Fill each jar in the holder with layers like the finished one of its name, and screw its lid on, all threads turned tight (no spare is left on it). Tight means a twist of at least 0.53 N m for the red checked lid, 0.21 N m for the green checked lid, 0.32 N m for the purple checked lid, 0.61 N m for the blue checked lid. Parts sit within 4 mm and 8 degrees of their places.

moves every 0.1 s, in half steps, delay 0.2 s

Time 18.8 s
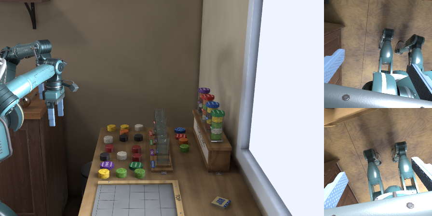C518 R399638616500600500497500400110e375596546 L371630676500600500498500400110e317595723

hold
R500496500 L500496500
R500486500e500486500 L500486500e500486500
R500472500e500470500 L500472500e500472500
R500460500e500460500 L500460500e500460500
R500450500e498456501 L500450500e500456497
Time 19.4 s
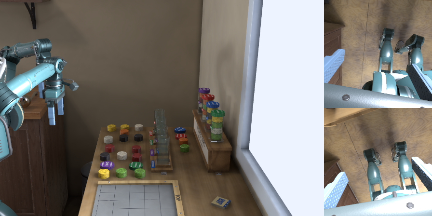C518 R399636616500600500497500400110e375595546 L371627676500600500498500400110e317594723

R500448500e498456501 L500450500e500454497
R500452500e498456501 L500452500e500456500
R500458500e500458500 L500456500e500458500
R500458500e500458500 L500458500e500458500
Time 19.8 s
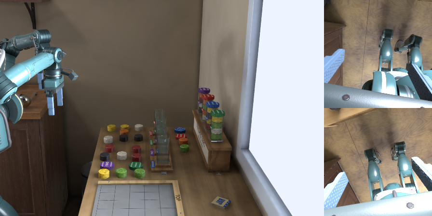C518 R399626616500600500497500400110e374586546 L371617676499600500498500400110e317585722

R500458500e500458500 L500460500e500458500
R500458500e500458500 L500458500e500458500
R500460500e502458499 L500460500e500458500
R500460500e502458499 L500460500e500458500
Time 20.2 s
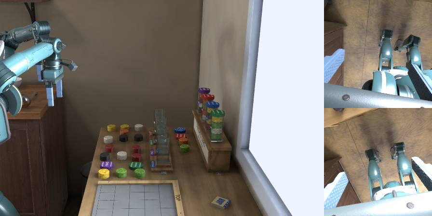C518 R399617616500600500497500400110e374577546 L371608676500600500498500400110e317576722

R500458500e500458500 L500458500e500458500
R500460500e500458500 L500458500e500458500
R500462500e502458499 L500462500e501458502
R500470500e503460497 L500470500e501460504
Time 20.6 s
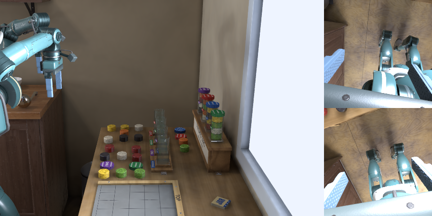C518 R399608616500600500497500400110e374568546 L371599676500600500498500400110e317567722

R500482500e503474497 L500484500e500476503
hold
hold
hold
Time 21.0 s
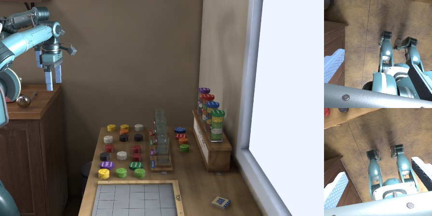C518 R399603616500600500497500400110e375561546 L371595676500600500497500400110e317560723

hold
L500498500
R500500500 B501501501
B505504506
B510509512
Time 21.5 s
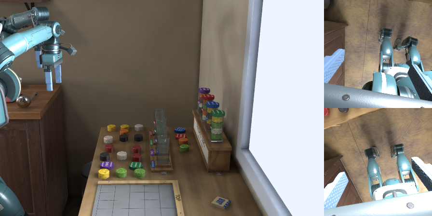C518 R399603616500600500497500400110e375561546 L371594676500600500498500400110e317560723

B516515519
B521520524
B526524530
B530528535
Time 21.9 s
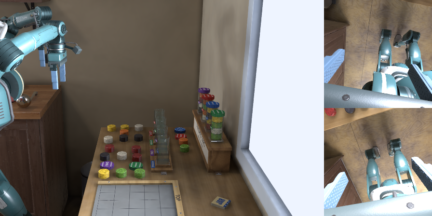C518 R404603624500600500501500400110e380561551 L374594682500600500502500400110e317560726

B534532540
B537535544
B539537547
B540539549
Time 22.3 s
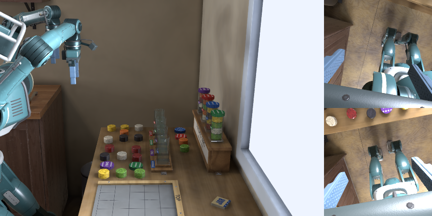C518 R415603645500600500512500401110e399561569 L379594701500600500512500401110e318560738

B541540550
B542541550
B542541550
B541540549
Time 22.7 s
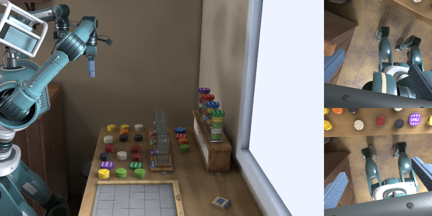C518 R426603677500600500526500403110e421561599 L383594726500600500526500404110e318560754

B539538547
B537535545
B534532541
B531529537
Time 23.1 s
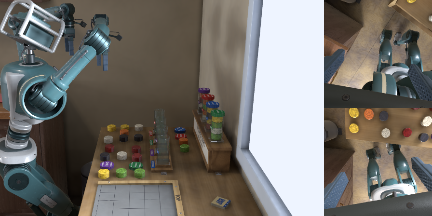C518 R433603709500600500539500408110e439561631 L383594752500600500540500408110e315560770

B527525531
B522520526
B517516520
B512511514
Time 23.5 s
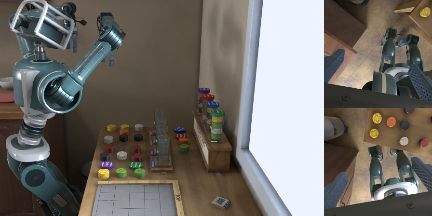C518 R435603733500600500548500412110e449561658 L381594771500600500549500413110e311560782

B506506508
hold
hold
hold
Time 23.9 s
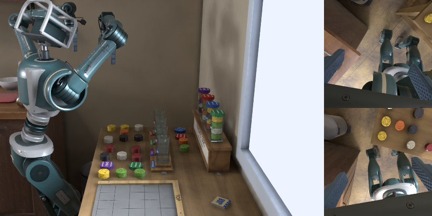C518 R435603742500600500552500414110e453561669 L380594777499600500552500415110e309560787

hold
hold
hold
hold
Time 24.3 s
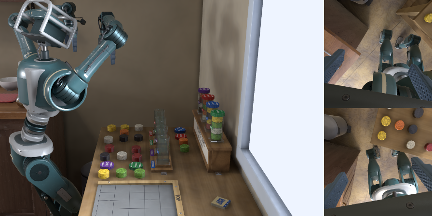C518 R435603741500600500551500414110e453561669 L379594777499600500552500415110e308560787

R503496495500500500460
R509498485500502500460
R521522463500506500460
R531550442500510500460
R539568430500514500467
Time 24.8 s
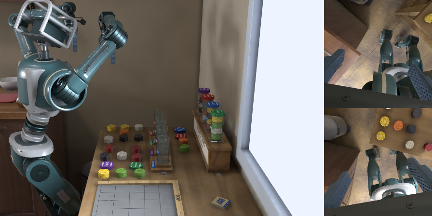C518 R436603739500600500551500414094e453561667 L379594777500600500552500415110e308560787

R541574429500514500500e536526423
R539576428500514500500e531528424
R538574429500514500500e527532425
R539574428500514500500e524538424
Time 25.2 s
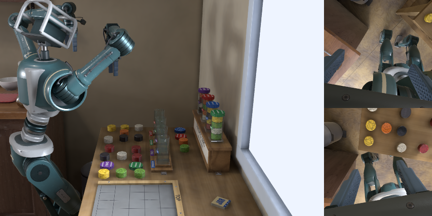C518 R444618725500600500542500409058e461566653 L380594777500600500552500415110e308560787

R541576429498512501500e521542427
R539576430498512501500
R539574430500514500500
R539574430500514500500
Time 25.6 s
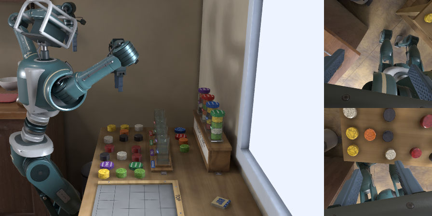C518 R452634709500600500533500406056e466573637 L379594777500600500552500415110e308560787

R539574430500514500500
R539576430500514500500e494550428
R539576430499514498500
R539574430499514498500
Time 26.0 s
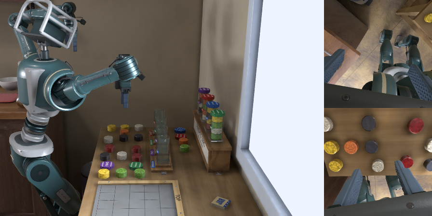C518 R461649695499600501524501403056e468585622 L379594777500600500552500415110e308560787

R537576432500512500500
R537578434500512500500
R535580438500514500500e477566446
R532576447500514500500e478558456
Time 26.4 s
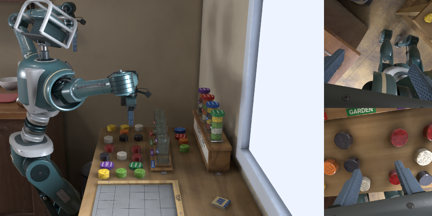C518 R469666680499600500514500401056e465597607 L379594777500600500552500415110e308560787

R525570457499510498500e482548468
R517554473500506497500
R509538485502504499500
R503520495500502500500
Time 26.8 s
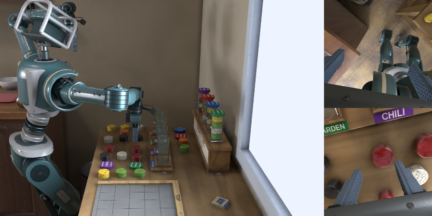C518 R474681669500600500506500400056e461609598 L379594777500600500552500415110e308560787

hold
hold
hold
R500514497
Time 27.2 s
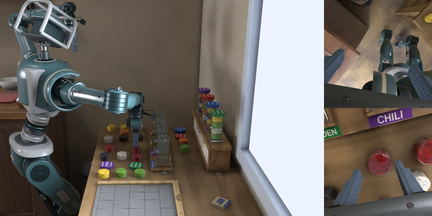C518 R475685668500600500504500400056e460611597 L379594777500600500552500415110e309560787

R502528496
R502528496
R502518499e502512499
R500508500
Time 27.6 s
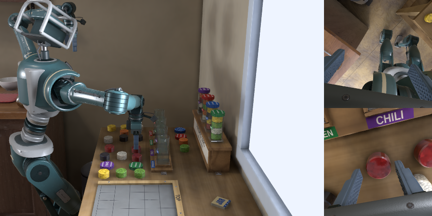C518 R475689667500600500505500400056e460612597 L379594777499600500552500415110e309560787

hold
R500500500
hold
R500500500500500500484
hold
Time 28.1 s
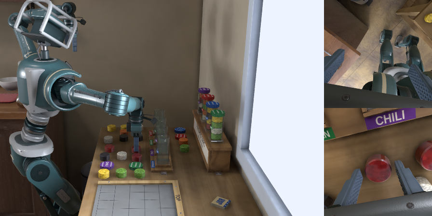C518 R475690667500600500505500400056e461613597 L379594777499600500552500415110e308560787

hold
hold
R500496500
R500478497
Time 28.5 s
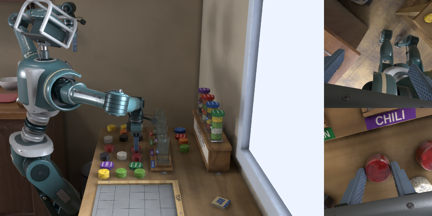C518 R475690667500600500505500400043e461613597 L379594777499600500552500415110e308560787

R502454496
R507426492500502500500
R513408484500504500500
R522402472500504500500
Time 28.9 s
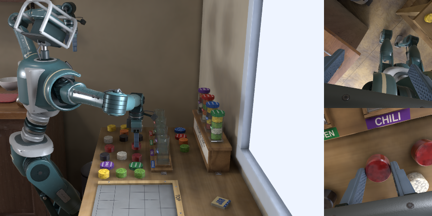C518 R476684667500600500504500400042e459613595 L379594777499600500552500415110e308560787

R531406462500504500500
R542416451500504500500
R551424442500504500500
R556436432499504498500
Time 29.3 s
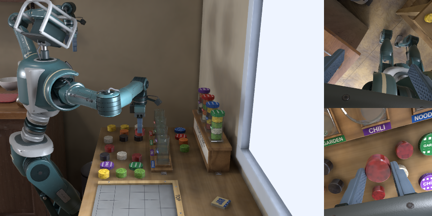C518 R481664660500600501501501400042e454612591 L379594777499600500552500415110e308560787

R562448427499504498500
R566460422497504500500
R566468422498504501500
R559486430500504500500
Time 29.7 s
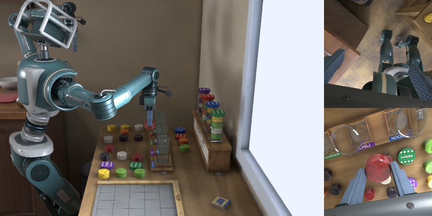C518 R493651646500600501498501400042e450613587 L379594777500600500552500415110e308560787

R549506443
R532522464499502498500
R516528485
R506520495
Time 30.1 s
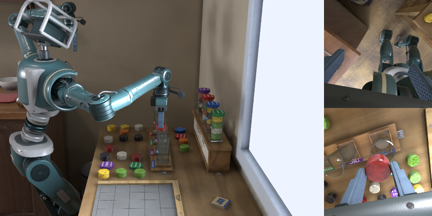C518 R504649632499600501496501400042e448614586 L379594777500600500552500415110e308560787

hold
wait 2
R500502497
R502506493
R503518495
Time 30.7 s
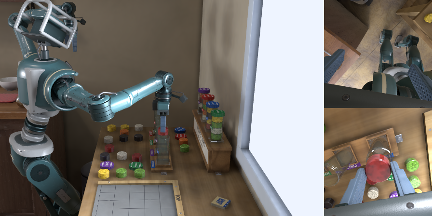C518 R505653631500600500496500400042e448614585 L379594777500600500552500415110e308560787

R502528499
R500528500
R500524500
R500514500
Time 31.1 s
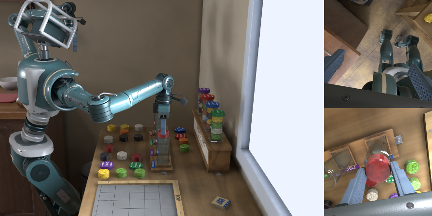C518 R506656630500600500496500400042e447615585 L379594777499600500552500415110e308560787

hold
hold
hold
R498500501500500500513
hold
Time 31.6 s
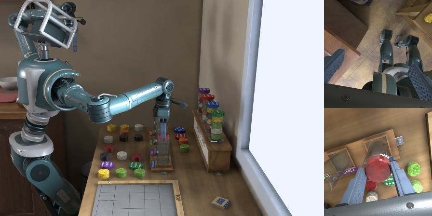C518 R506659630500600500496500400042e447615584 L379594777499600500552500415110e308560787

hold
hold
R499490498
R492474496
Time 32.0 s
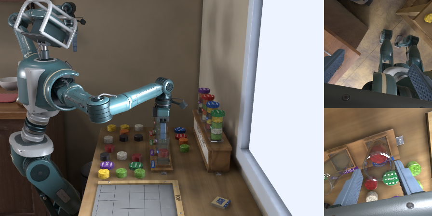C518 R505659630500600500496500400055e447615584 L379594777499600500552500415110e308560787

R473466488500502500500
R448472480500504503500
R428488471501506504500
R414506464501506504500
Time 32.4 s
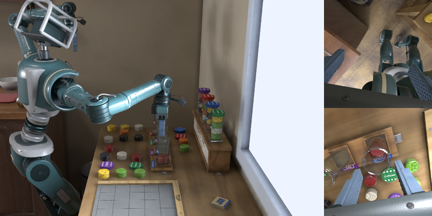C518 R503655629500600500495500400055e445616583 L380594777499600500552500415110e308560787

R408522461501506504500e417542464
R404532464501508507500e413534468
R407538464501508507500e405514471
R409542463501508507500e395492474
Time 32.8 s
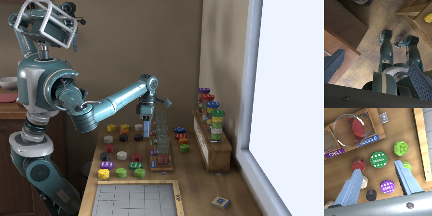C518 R486655622498600501491500400055e432622576 L379594777499600500552500415110e308560787

R410544464502506506500e386476479
R411546466501506504500
R417552467499508506500
R421558469499508506500
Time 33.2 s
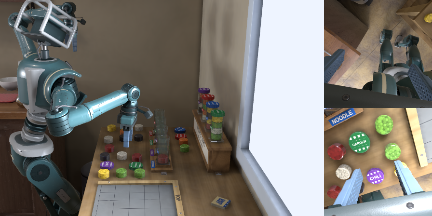C518 R467664615494600502486501401055e410622571 L379594777499600500552500415110e308559787

R432562473502506506500e413504510
R448562480501506504500e433506510
R467556488e463506509
R482544494500502503500e483504504
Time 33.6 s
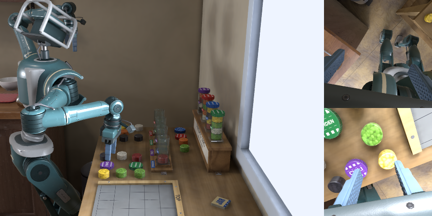C518 R450675608490599502480500402055e389622572 L379594777499600500552500415110e308560787

R493528498
R499512498
hold
hold
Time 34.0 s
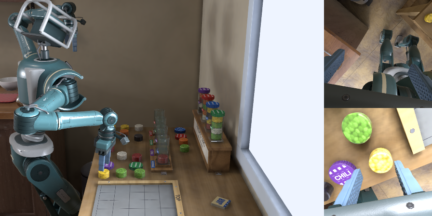C518 R445685606489599503479500402055e384623573 L379594777499600500552500415110e308560787

R499504496
R498510491
R499514493
R500516497
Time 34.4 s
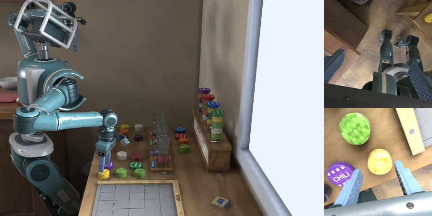C518 R445686605488599502479500402055e384623573 L379594777499600500552500415110e308560787

R500518500
R500520500e506490498
hold
R500504500
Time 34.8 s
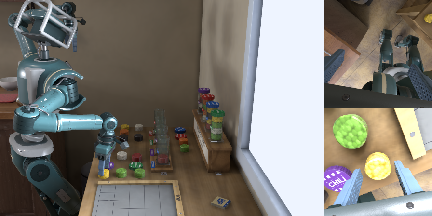C518 R445689605488599502479500402055e384622573 L379594777499600500552500415110e308560787

hold
hold
R500500500500500500485
hold
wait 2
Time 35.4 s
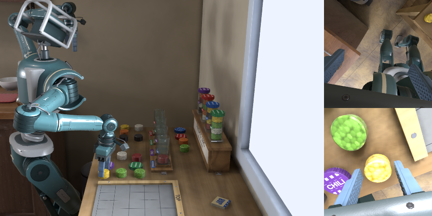C518 R445690605488599502479500402050e384621573 L379594777499600500552500415110e308560787

R501488502
R504466502
R515440506
R533420512e532500492
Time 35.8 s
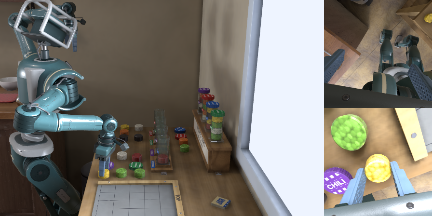C518 R445690605489599502479500402042e384621573 L379594777499600500552500415110e308560787

R550412521e564504490
R564414526e587494490
R575422530e601470491
R583432533
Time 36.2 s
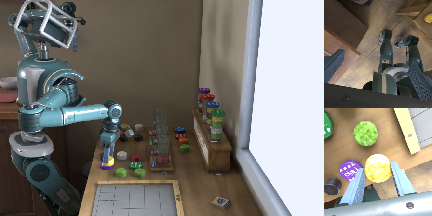C518 R451674607489599503478500402042e391620571 L379594777500600500552500415110e308560787

R588438537
R592442539
R592448539
R595452539
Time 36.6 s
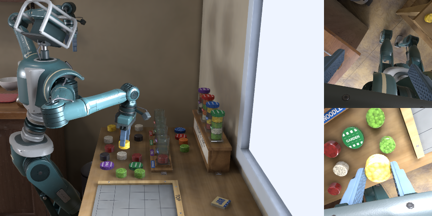C518 R468660614489599503478500402042e413616571 L379594777500600500552500415110e308560787

R597456541
R599464541
R591482537
R579504531
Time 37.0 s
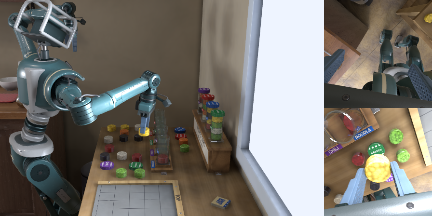C518 R488649623488599503478500402042e436614578 L379594777500600500552500415110e308560787

R556522522
R530532512
R511528504499500498500
hold
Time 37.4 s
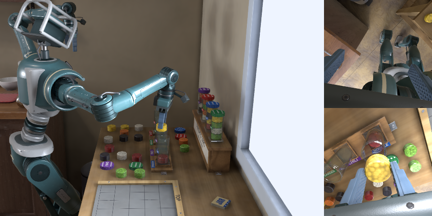C518 R504649629488599503478500402042e451615587 L380594777500600500552500415110e308560787

hold
hold
hold
R500516500
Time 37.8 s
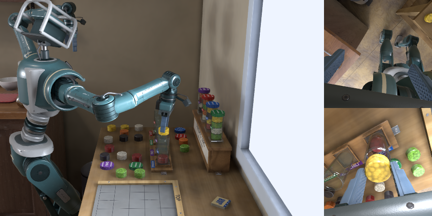C518 R506653630488599502478500402042e451615588 L379594777500600500552500415110e308560787

R500530500
R500534500
R500524500
R498512501
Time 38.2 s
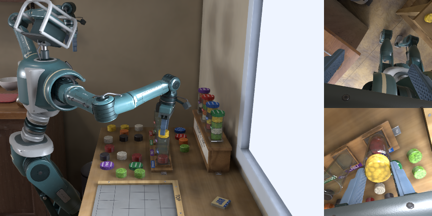C518 R506656630488599502478500402042e451616587 L379594777499600500552500415110e308560787

R498504501
hold
hold
R500500500500500500514
hold
